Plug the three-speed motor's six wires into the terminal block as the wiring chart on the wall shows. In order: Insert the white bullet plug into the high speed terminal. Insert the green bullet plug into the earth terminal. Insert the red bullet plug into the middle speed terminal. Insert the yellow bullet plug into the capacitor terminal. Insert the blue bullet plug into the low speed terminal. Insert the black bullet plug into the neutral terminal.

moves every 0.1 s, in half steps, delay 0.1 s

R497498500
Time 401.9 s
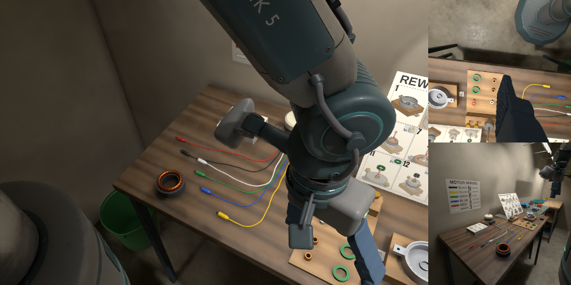C546 R525610304500600500425500566090e464474300

E509506
E531522
E563545
E597570
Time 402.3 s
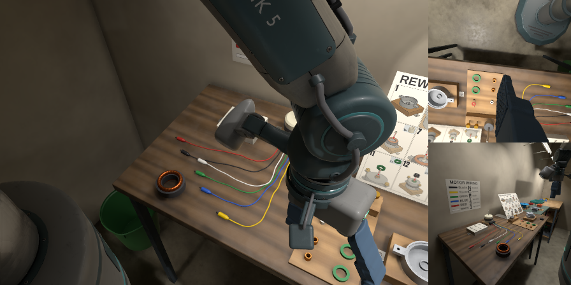C546 R525610304500600500425500566090e464474300

E626591
E645605
E652609
E645605
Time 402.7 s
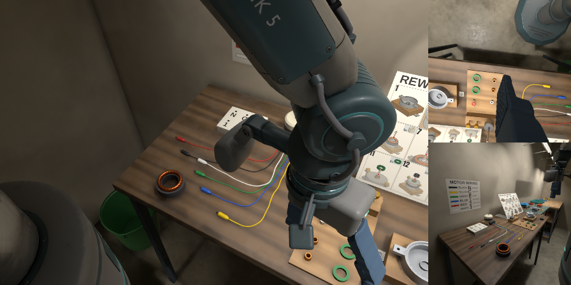C546 R525610304500600500425500566090e464474300

E627591
E597570
E561544
hold
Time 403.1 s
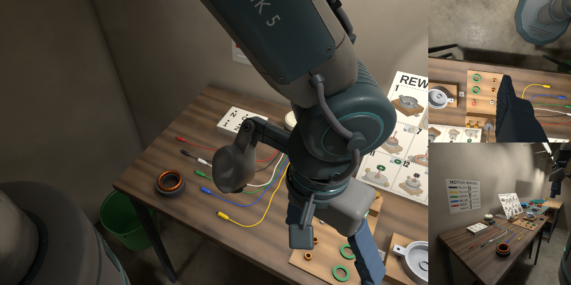C546 R525610304500600500425500566090e464474300

hold
hold
hold
hold
hold
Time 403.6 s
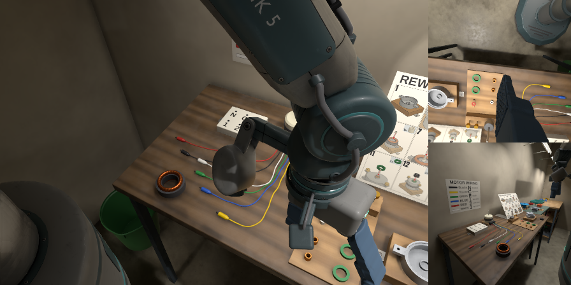C546 R525610304500600500425500566090e464474300

R494498508500506506460
R490498522499512511460
R485504543497518518460
R480510561497522524460
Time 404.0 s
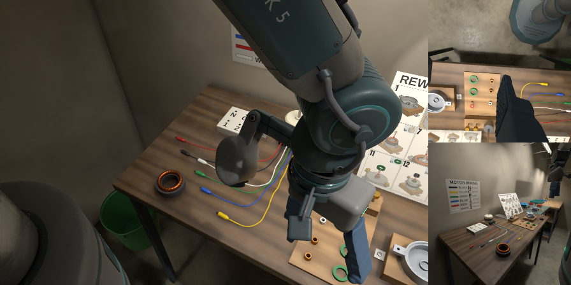C546 R524611307494600500429496570069e465475301

R473518580499524528472
R469522589500526528500
R466528593497526528500
R465532594498526528500
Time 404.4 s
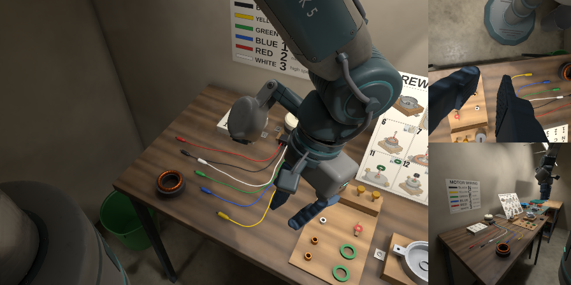C546 R519615323475597500444485582027e473481309

R465536593498526528500
R466538591500526527500
R466540590500526527500
R466540590500526527500
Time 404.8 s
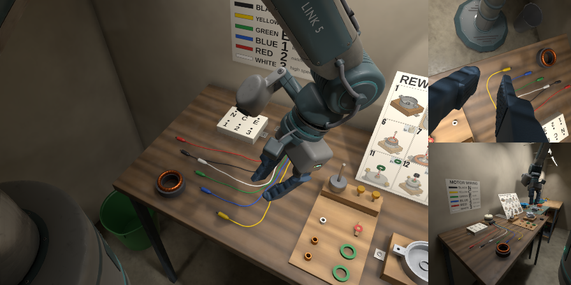C546 R512623343456590504464478591027e482491319

R465544589499528528500
R466546587499528528500
R466548584500528527500
R465550584500526527500
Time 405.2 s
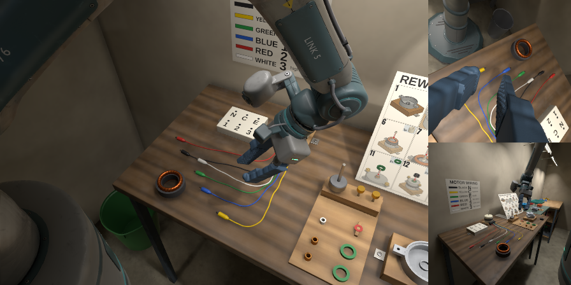C546 R506632361440579513487475596027e490505329

R464552583501526528500
R464554582500528528500
R463556579500528527500
R461558577500528526500
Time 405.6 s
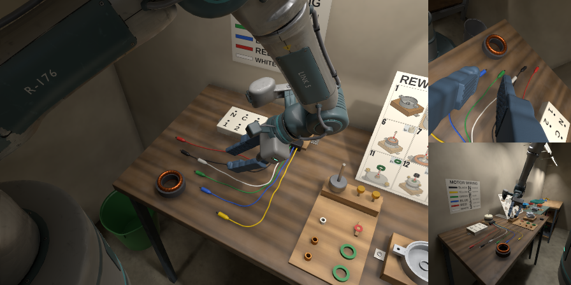C546 R499643378429566524510476597027e495522337

R460560574499528527500
R461562572499528528500
R459564567499528528500
R460562557499528526500
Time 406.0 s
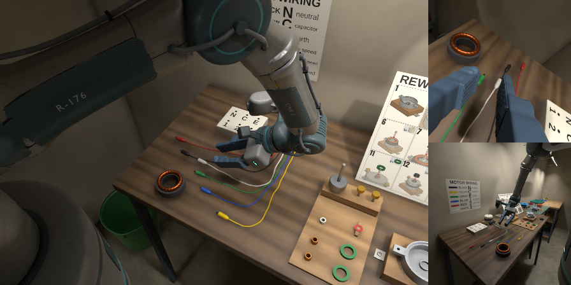C546 R491656394422552536532483593027e498540345

R463554542499528526500
R471544530500528525500
R480532516500522521500
R488520509500514513500
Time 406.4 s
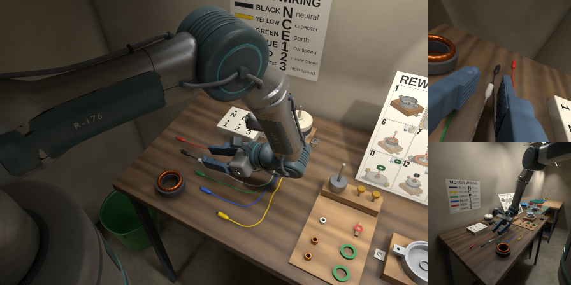C546 R484668403422536551552493585027e499560348

R493508505500508506500
R496500501500504500500
hold
R499498499
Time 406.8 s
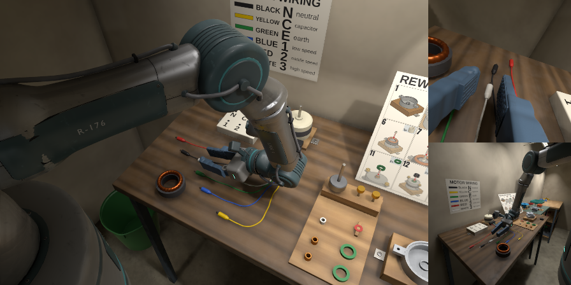C546 R484669403423534554555494583027e499562348

R497500500
R492504503
R483512506500502500488
R478518509
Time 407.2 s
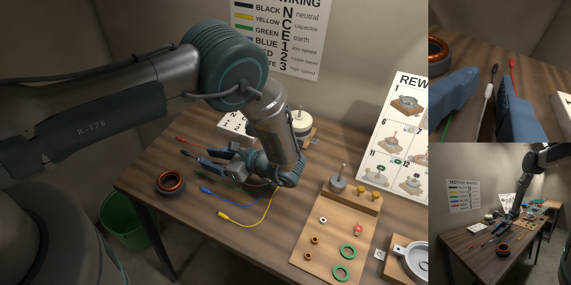C546 R483670404423534554556494583027e498563348

R476522511
R479522513
R481522512
R485516508499502499500
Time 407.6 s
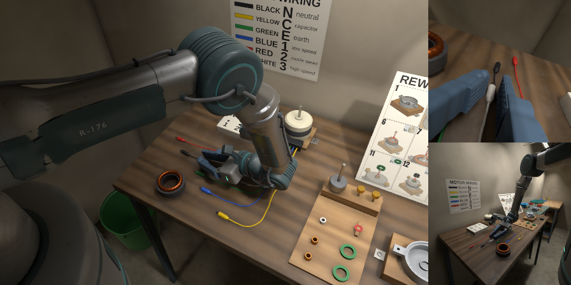C546 R478676406423534554556494583015e497567351

R490508505
R494502503
hold
hold
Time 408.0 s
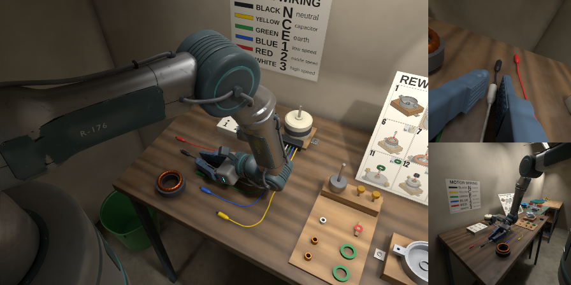C546 R477677407424535555557494582015e496568351

hold
hold
hold
R496496499
R496494499
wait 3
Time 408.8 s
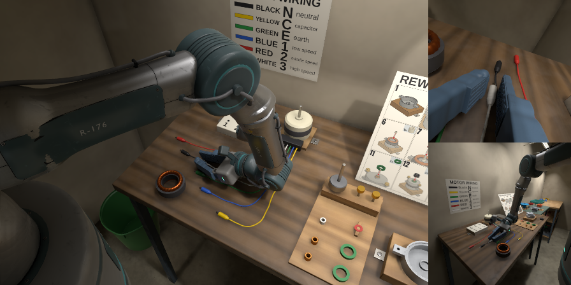C546 R477677407424535555557494582015e496567351

R496498499500496500500
R494500497500494500500
R493500496500486500500
R491498492500480500500
R490498490500476500500
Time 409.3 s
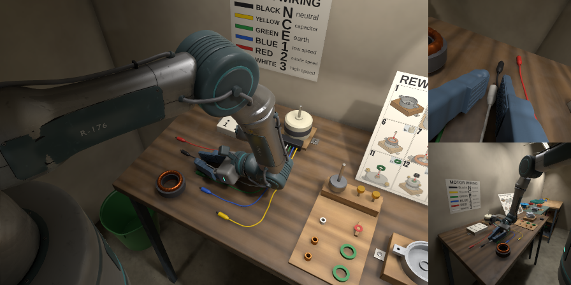C546 R477677407421535551553494585015e496568352

R491498490500474500500
R492498494500480500500
R494500495502486499500
R495502496
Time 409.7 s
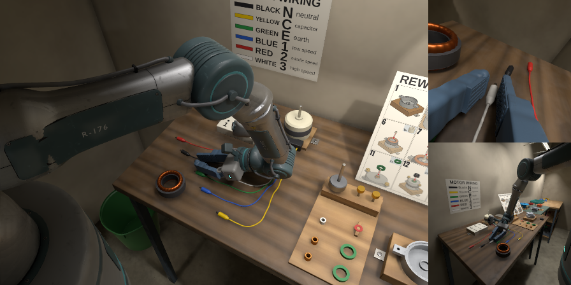C546 R475677405413535536537495593015e493573355

R496504498500498500500
R497504499
hold
hold
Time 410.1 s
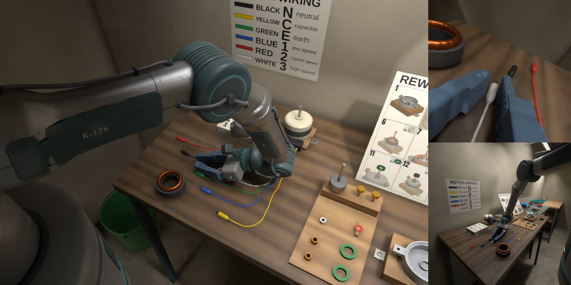C546 R475678405413534535535494594015e493574355

hold
R497498499
R497500499
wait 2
R499498498
R501498497
hold
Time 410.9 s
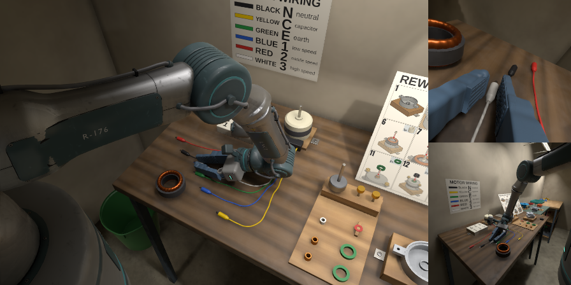C546 R475678405413534535535494594015e493574355

hold
R500500500500500500484
hold
hold
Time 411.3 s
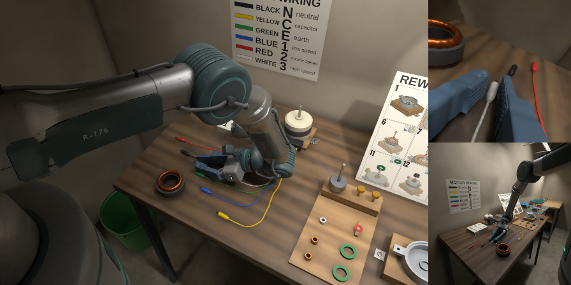C546 R475678405413534535535494594013e493575354

hold
hold
hold
hold
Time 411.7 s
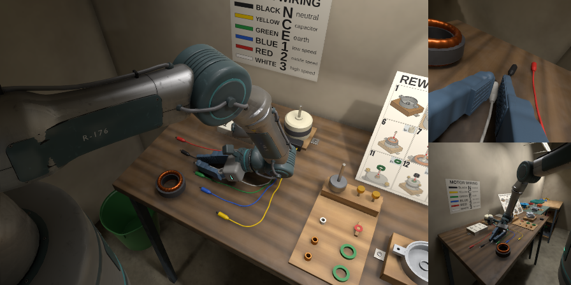C546 R475678405413534535535495594009e493575354

R497494499
R500486500501500497500
R504472502497500492500
R509460506492502484500
R516452513487504475500
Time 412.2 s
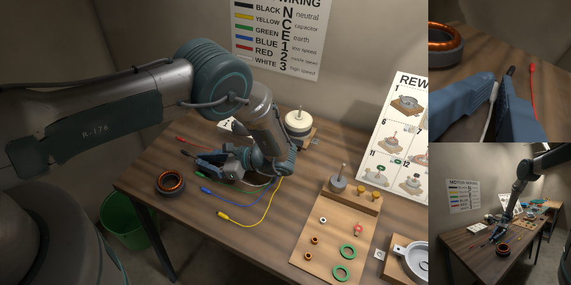C546 R476676405414536535535494593008e494571355

R526448518484506467500
R535450523483506465500
R539456525483506464500
R539462527484506463500
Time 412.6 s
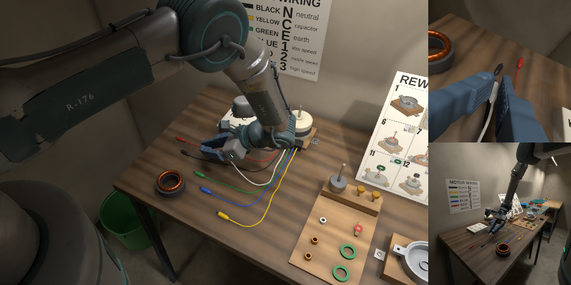C546 R481666408425557533538496592008e491548357

R541464527482506464500
R543468530482506464500
R544472531482506464500
R543476532482506462500
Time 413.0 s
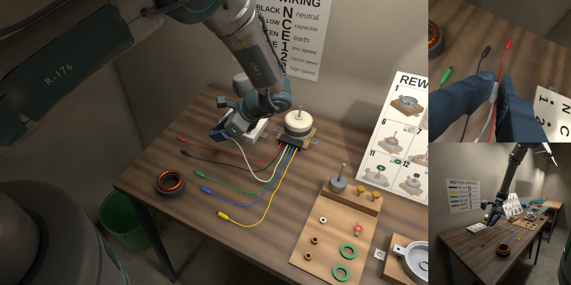C546 R490660414443578528541498591008e485532360

R544480530483506462500
R545484531483506464500
R547486532484506463500
R545490532483506462500
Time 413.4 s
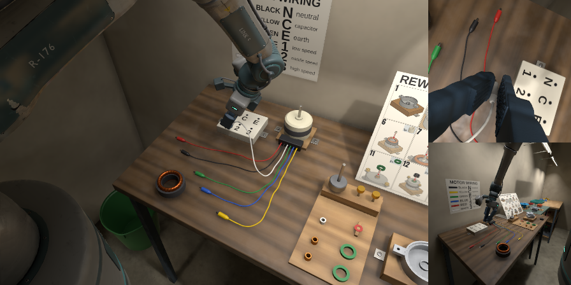C546 R501656422470594518545498589008e476524365

R546494532482506462500
R544502532482506462500
R544512530484508463500
R538522526484508463500
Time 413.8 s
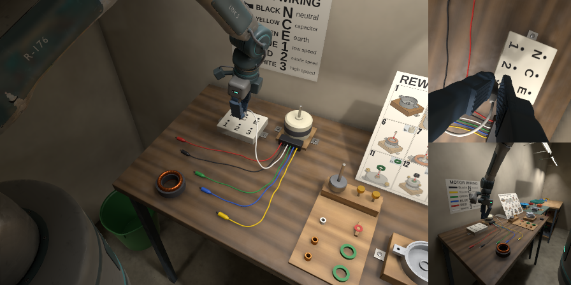C546 R510655428492599508548497588008e471525370

R532530522482506462500
R517534514482506462500
R507532508484506463500
R501522502488504470500
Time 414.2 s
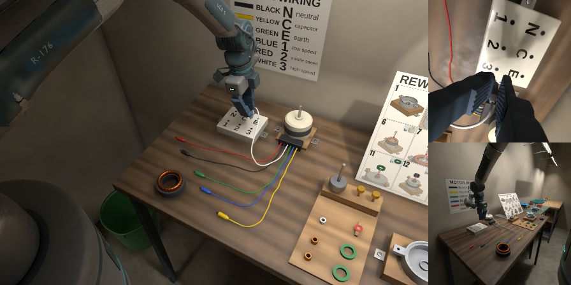C546 R516661433518598495551495586008e465533378

R499514498491502480500
hold
R499502494
hold
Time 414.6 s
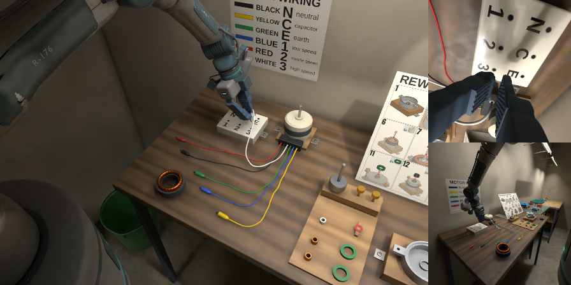C546 R517664434533594488552492585008e461538382

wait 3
R500498496
hold
hold
R500496496
hold
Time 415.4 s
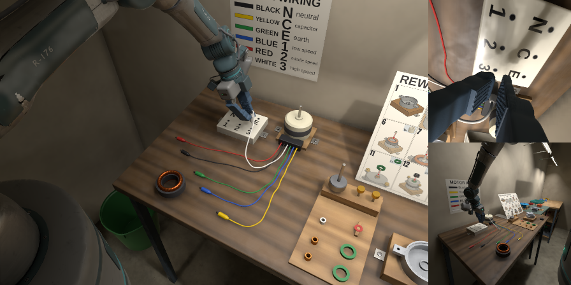C546 R517665434532594488552493585008e461538382

hold
R499500498
R499504498498502501500
R498508497497502502500
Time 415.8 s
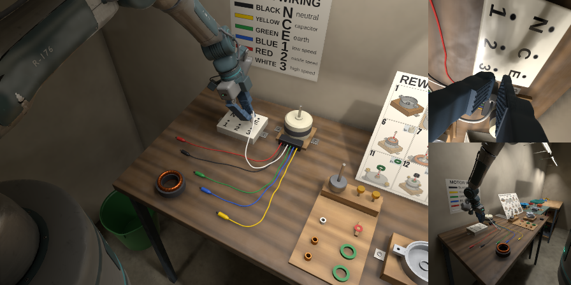C546 R517665434532594488552493585008e461539382

R498510497495500503500
R500510496495500503500
R500510496
R501508497
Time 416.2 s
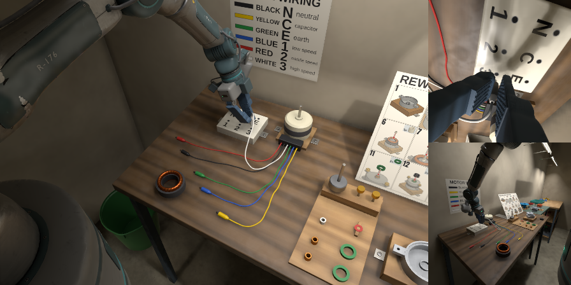C546 R517668433530594484553497585008e462543383

R499508498
R499508498
R499508498
R500508496
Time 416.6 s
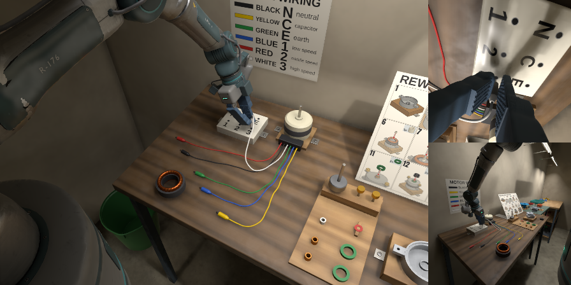C546 R517670433530594484553497585008e462544383

R500508496
R498508497
R498510497
R498514497
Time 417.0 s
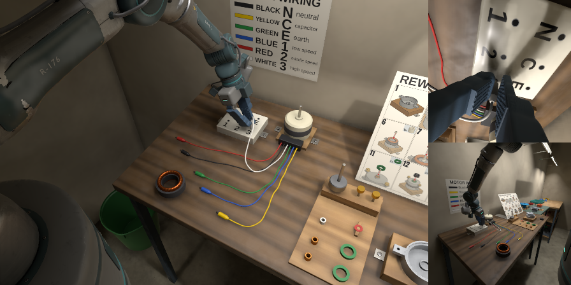C546 R517671434531594485553497585008e462546384

R499516494
R498518492
R497522490
R495524491
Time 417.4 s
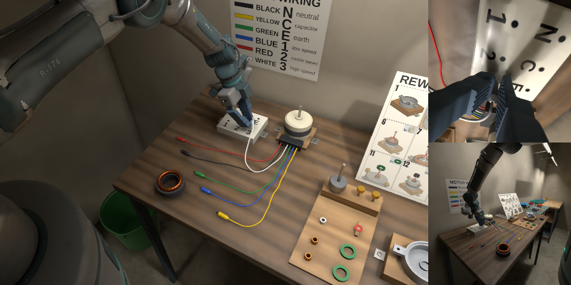C546 R517672434531594485553496585008e462547384

R494526490
R494526490
R496530489
R495534487
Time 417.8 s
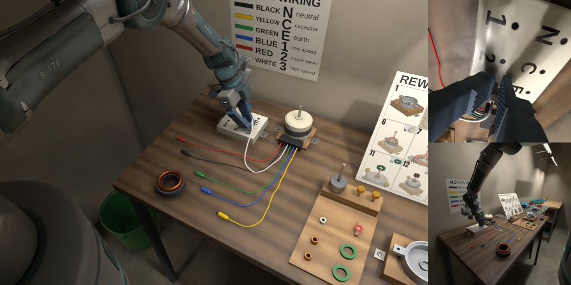C546 R516673434532593485553496585008e461548384

R502498499500500500500
R500498496499500503500
hold
hold
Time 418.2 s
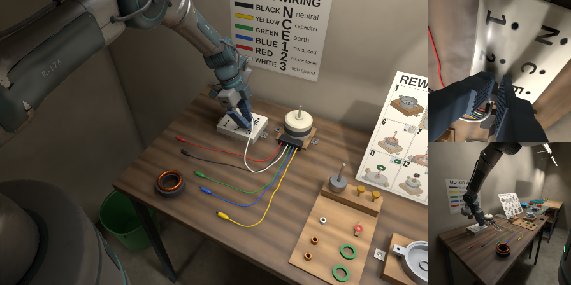C546 R516673434531594484553497585008e461548384

hold
hold
R499496494501500502500
R499494494
hold
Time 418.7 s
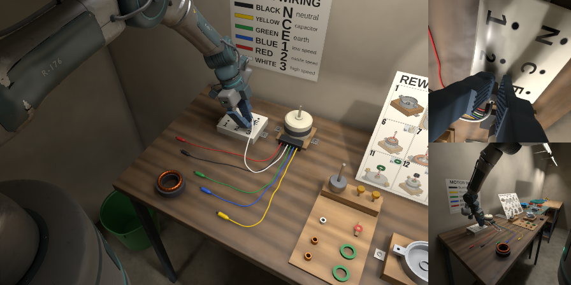C546 R516673434531594485552496585008e462547384

hold
R500494496498500501510
R500496496498500501507
hold
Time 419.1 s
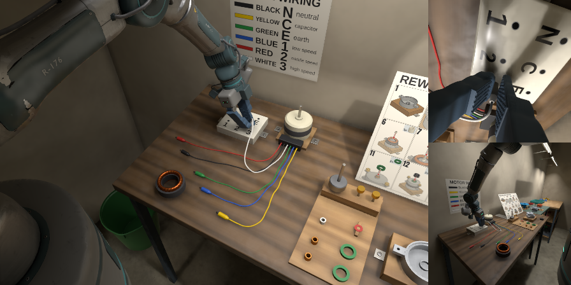C546 R516673434530594485553497585008e462547384

hold
hold
R500496496
R498492497
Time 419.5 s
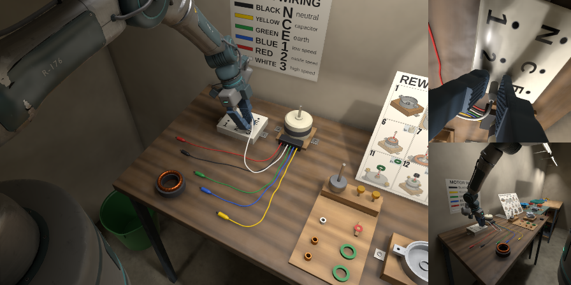C546 R517673434530594485552497585015e462547384

R496486498
R492474498
R488462496
R480452486505500504500
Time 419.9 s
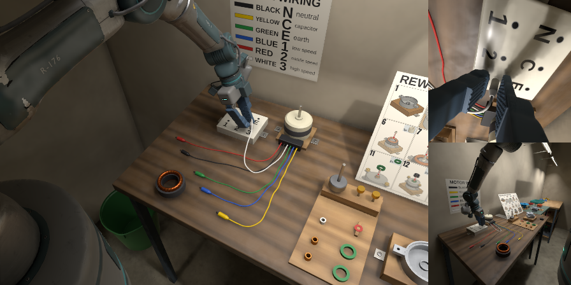C546 R516670434530594485552497585015e461545383

R475450478510500513500
R474454469516500523500
R475462461518500531500
R474470455520500534500
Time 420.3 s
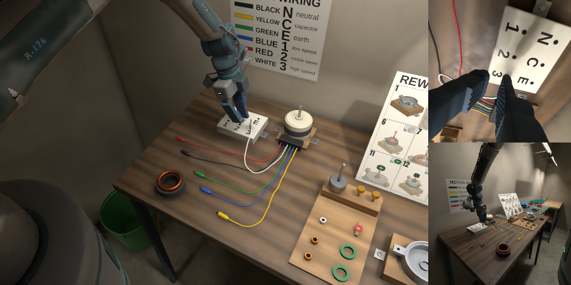C546 R510661429520598492552496585015e462531379

R472478452521500536500
R470484448523498535500
R470488448523498535500
R470492448523500535500
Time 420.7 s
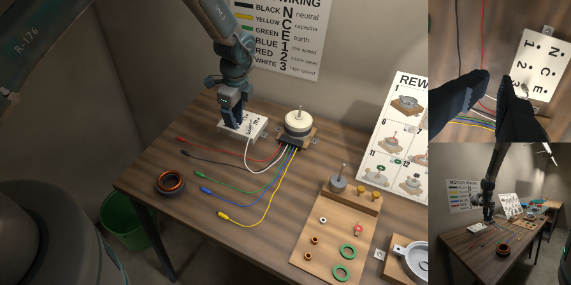C546 R504657419496600508552495585015e469519369

R469498449522500536500
R469502449522498536500
R468506449522498536500
R466508450522498536500
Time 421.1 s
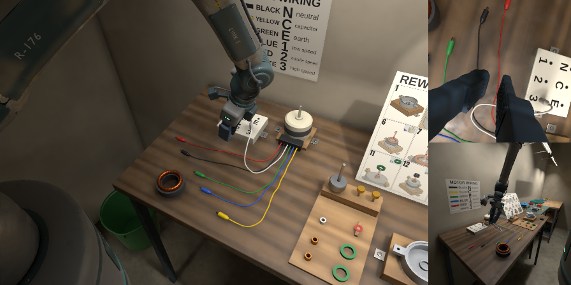C546 R498657409472593523553495585015e477517360

R466512452522498534512
R463516454522498534500
R461520456523500534500
R463524460522500534500
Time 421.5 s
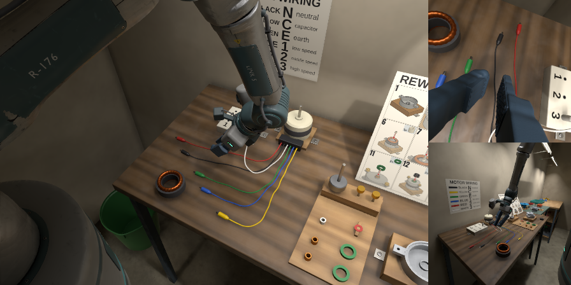C546 R490661398448577538554495584028e490526350

R463528465522498534500
R462532472523498535500
R463534481523498533500
R469532492523498533500
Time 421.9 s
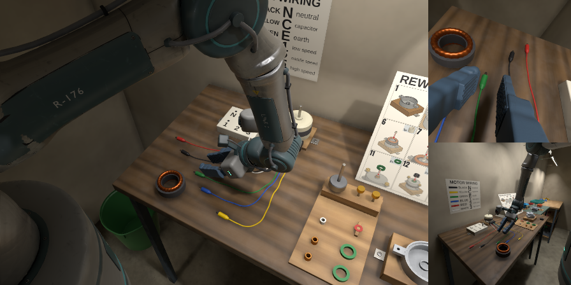C546 R484666393433558547554494584027e497538346

R475528498520498531500
R483520499515500525500
R489512502511500516500
R493504502506500508500
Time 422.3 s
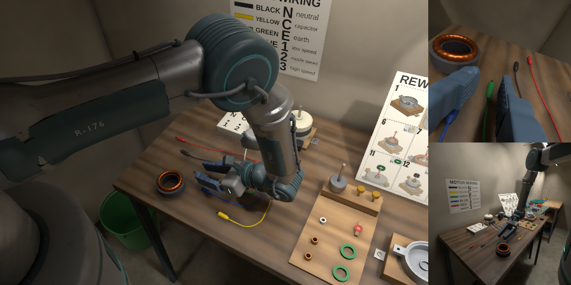C546 R480672392423536552554494584027e501560343

hold
hold
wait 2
R497498503
hold
